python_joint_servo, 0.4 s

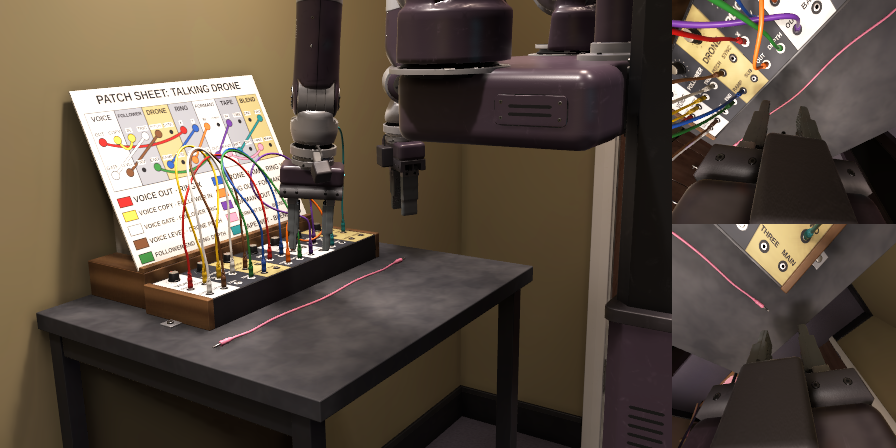R joints 8 44 33 99 -47 4 -14, 391 -249 98, 2 -5 -100, 80 -60 5, 40. L joints -27 37 48 84 -24 6 -5, 389 34 96, 10 0 -100, -81 -58 -8, 40. Torso joints 852. Base. Camera -351 953 409, 58 -78 -24, -80 -59 -3
right.servo_j([0.147, 0.776, 0.571, 1.722, -0.824, 0.063, -0.247])
right.gripper.move(0.040)
left.servo_j([-0.465, 0.650, 0.843, 1.462, -0.412, 0.105, -0.081])
left.gripper.move(0.040)
torso.move(0.852)
base.move(0.000, 0.000, 0.000)

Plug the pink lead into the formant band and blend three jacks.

right.servo_j([-0.011, 0.762, 0.667, 1.595, -0.931, 0.283, -0.194])
left.servo_j([-0.411, 0.699, 0.818, 1.406, -0.574, 0.355, -0.175])
